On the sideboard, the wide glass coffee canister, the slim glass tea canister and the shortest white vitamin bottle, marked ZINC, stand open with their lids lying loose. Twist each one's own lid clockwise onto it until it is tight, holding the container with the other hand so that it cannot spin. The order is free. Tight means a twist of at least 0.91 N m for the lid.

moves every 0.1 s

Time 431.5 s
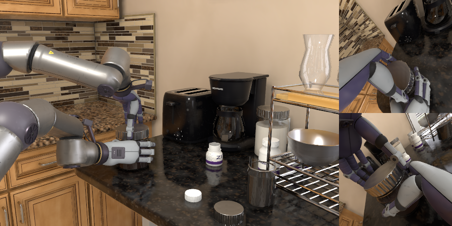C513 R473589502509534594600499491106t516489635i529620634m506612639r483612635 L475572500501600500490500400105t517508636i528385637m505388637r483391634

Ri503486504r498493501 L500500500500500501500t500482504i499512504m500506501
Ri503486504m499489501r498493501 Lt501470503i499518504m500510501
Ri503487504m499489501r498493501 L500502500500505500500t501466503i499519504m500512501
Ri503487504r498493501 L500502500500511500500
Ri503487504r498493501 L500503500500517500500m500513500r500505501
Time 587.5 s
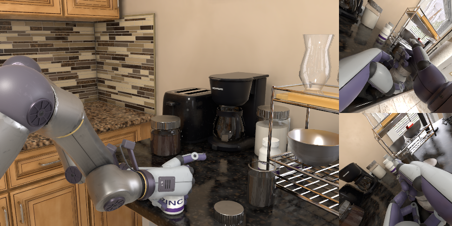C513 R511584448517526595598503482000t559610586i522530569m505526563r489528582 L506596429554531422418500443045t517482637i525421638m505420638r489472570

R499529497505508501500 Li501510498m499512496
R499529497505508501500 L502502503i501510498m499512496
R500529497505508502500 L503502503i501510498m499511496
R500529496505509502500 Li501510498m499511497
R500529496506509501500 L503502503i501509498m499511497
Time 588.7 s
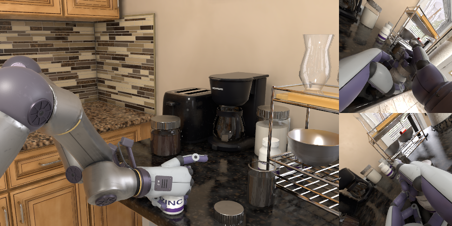C513 R513584447528526592595503470000t559610586i522530569m505525562r489527581 L506596429553531421417500444045t516483637i525422638m505421637r489472570

R500529496505509501500 Li501509498m499510497
R501529496506510500500 Li501509498m499510497
R501529495506511500500 Li501509498m499510497
R501529495506511501500 Li501509498m499510497
R501529496505510500500 Li501509498m499510497
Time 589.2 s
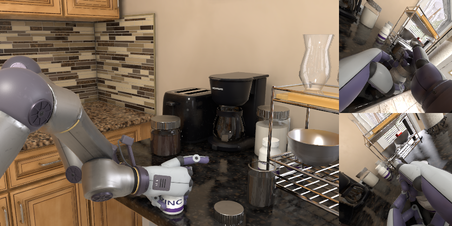C513 R514584446536527590592505462000t559610586i522530569m505524562r489527581 L506596429553531421417500445045t516483637i525422638m506421637r489472570

R500529496505509500500 Li501509498m499510497
Li501509498m499510497
Li501509498m499510497
Li501509498m499510497
Li501509498m499510497
R500528496505507498500 Li501509498m499510497
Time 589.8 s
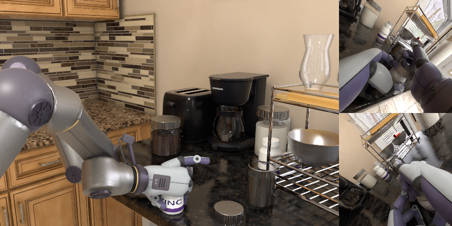C513 R515585446538527588591506459000t559610586i522530569m506524562r489527581 L506596429552531421417500445045t516483637i525422638m505421638r489472570

R501528496505510498500 Li501509498m499510497
R501528495506511498500 Li501509498m499511497
R501528495506511498500r500500494 Li501509498m499510497
R501528495505511498500 Li501509498m499510496
R501529495505511498500 Li501509498m499510496
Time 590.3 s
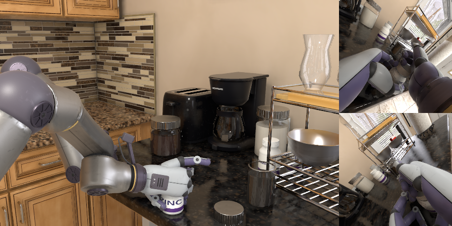C513 R516585445546527584587506450000t559610586i522530569m506524561r489526581 L506596429552531421417500445045t516483637i525421638m506421638r489472570

R500528496505509498500 Li501509498m499510496
Rr500500494 Li501509498m499510497
Li501509498m499510497
Li501509498m499510497
R499528496505506497500 Li501509498m499511496
R500528496505508497500 Li501509498m499511496
R500528495505510497500 Lt503466492i501510498m499511497
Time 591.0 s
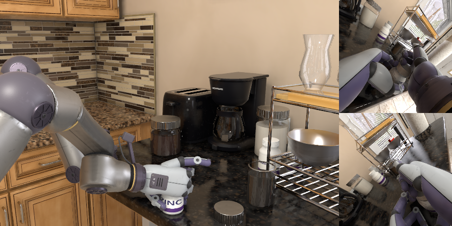C513 R517585445549527583585506447000t559610586i522530569m505524561r489526580 L506596429552531421416500445045t516483637i525421638m506420638r489472570

R500528495505510497500 Li501510498m499511497
R500528495505510497500 Li501509498m499510497
R500528496 L504502503i501510498m499511496
Li501510498m499511496
Li501510498m499511496
Li501510498m499511496
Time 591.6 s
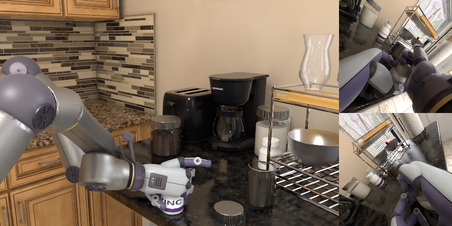C513 R518585444554527580582507443000t559610586i522530569m506524561r489526580 L506596429552531420416500445045t516483637i525421638m505421638r489472570

Li501510498m499511496
R498525497504504496500 Li501510498m499511496
R498523498504503496500 Li501510498m499511496
R497519498504502496500r500500493 L503502503i501509498m499510496
R497515498503501497500 Li501509498m499510497
R497512498503500497500 L503502502t504466492i501509498m499510497
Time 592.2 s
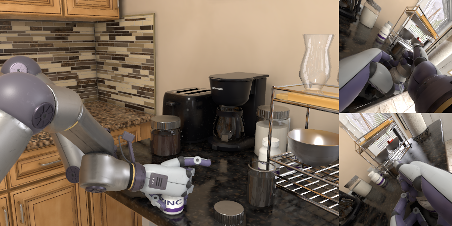C513 R517584444550528582584506446000t559610586i522530569m505524562r489526581 L506596429552531421416500445045t516483637i525421638m505421638r489472570

R496508498503499496500 Li501510498m499511497
R496505499502499497500r500500493 L502502502i501510498m499511496
R496502499501498498500 Li501510498m499511496
R497499499501498498500 Li501510498m499511496
R497497499500499498500 L501502501i501510498m499511496
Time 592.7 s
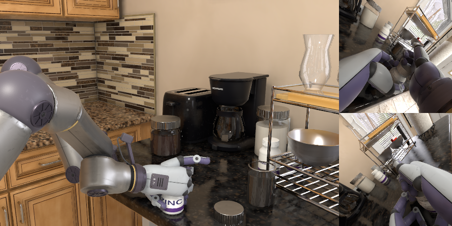C513 R516584445545526585588505452000t559610586i522530569m506525562r489527582 L506596429553531421417500444045t516483637i525421638m505420638r489472570

Li501510498m499511496
Lt503466491i501510498m499511496
Li501510498m499511496
Li501510498m499511496
Rm500502499 Li501510498m499512496
Ri500501499r500500494 Li501510498m499512496
R498499498499500501500m500501500 Li501510498m499512496
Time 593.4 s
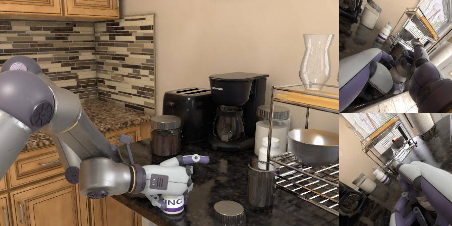C513 R516583445545525586588503453000t559610586i522530569m505526563r489527582 L506596429554530421417501444045t516482637i525421638m505420638r489472570

R496499500498495500500r500500495 Li501510498m499512496
R494498501498490499500 Li501510498m499512496
R492498501499486499500 Li501510498m499512496
R491499501499484500500i500500499 Li501510498m499512496
R491499501498484501500t501500500 Li501510498m499512497
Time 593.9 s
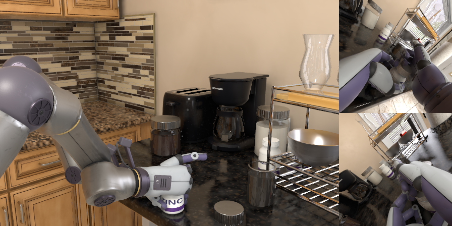C513 R512583447527524593596502472000t559610586i522530569m506526564r489528584 L506596429554530422418501443045t517482637i525422638m505420637r489472570

R492500501498485501500t502500500 Li501509498m499512497
R494500499499491500500t503499500m500500499 Li501509498m499512497
R497500498t503499501r500498494 Li501509498m499512496
Li501509498m499512496
Li501508498m499512496
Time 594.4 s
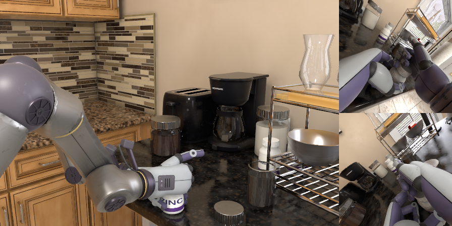C513 R509583448514525596599501486000t563609586i522530568m505526563r489528584 L506596429555531422418501443045t517482637i525422638m506420637r489472570

Rt502499500i500501503m500501504r500502502 Li501508499m499512497
R499501499r500501501 Li501508499m499512497
R499503499500501502500t501500500i500501501m500501502r500501500 Li501509499m499512497
R499505499t499501500i500501500m500501501r500501499 Li501510497m499512496
R499507499500502501500t497501500m500502500r500500498 Li501510497m499512496
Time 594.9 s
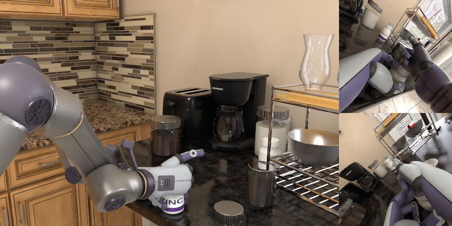C513 R509583448514525596599503485000t565608587i522531571m505527567r489530587 L506596429554531422418501443045t517482637i525421638m505419638r489472570

R499509499t497501499r500500498 Li501510497m499512496
R499511499501502501500t497501499i500501495m500501494r500496486 Li501510498m499512496
R498514498502502501500 Li501510498m499513496
R498516498t498501500 Li501510498m499513496
R497518498502502502500 Li501510499m499512497
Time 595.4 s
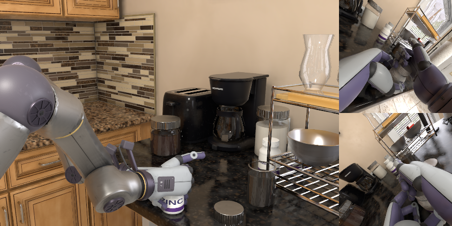C513 R510584448516524596599502483000t560610586i522530569m506526565r489528583 L506596429554531422418500443045t517482637i525421637m505419637r489472570

R497521497 Li501510499m499512497
R496523497503502502500 Li501510498m499512497
R496525497 Lt501467492i501510498m499512497
R496527497504503501500 Li501510498m499512497
R496529497 Li501510498m499512497
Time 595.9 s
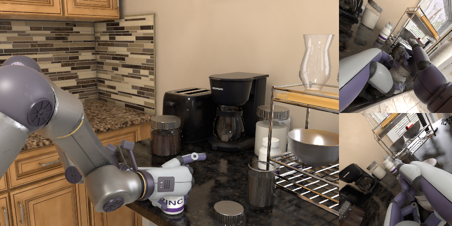C513 R510584448517524595598502481000t559610586i522530569m505526564r489528583 L506596429554531422418500443045t517482637i525421638m505420638r489472570

Li501510498m499512497
R496529497504502502500 Li501509498m499512497
R496529497 Li501509498m499512497
Li501509498m499512497
Li501509498m499512497
